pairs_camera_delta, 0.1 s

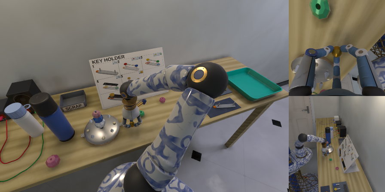R -68 152 772, 0 70 71, 21 69 -69, 21, tips 0 -18 146, 16 9 146, -17 9 146. Base. Camera 1563, 0 -71 -70

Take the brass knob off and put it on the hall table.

position x=+1 y=+12 z=+13 rotation rx=+0.0 ry=+1.2 rz=+1.1 grip=-15 thumb thumb_x=+0 thumb_y=+10 thumb_z=-5 index index_x=-9 index_y=-6 index_z=-4 middle middle_x=+9 middle_y=-7 middle_z=-5 | base forward=+0 left=+0 turn_left=+0.0
